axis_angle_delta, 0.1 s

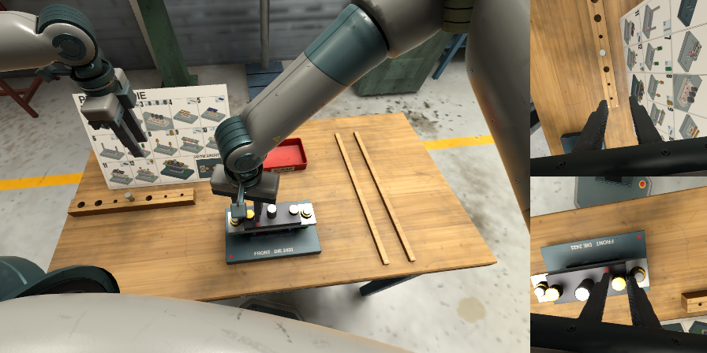R 366 105 141, 0 0 -100, -1 100 0, 31. L 451 400 237, 0 0 -100, 95 31 0, 38. Base. Head 12 56. Camera 125 18 689, 55 11 -83, 20 -98 0

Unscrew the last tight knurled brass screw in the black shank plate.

right position: 0.1 0.1 0.0; rotation: 0.01 -0.02 -1.00 9.0
left position: 0.0 0.0 0.0
base: 0.0 0.0 0.0
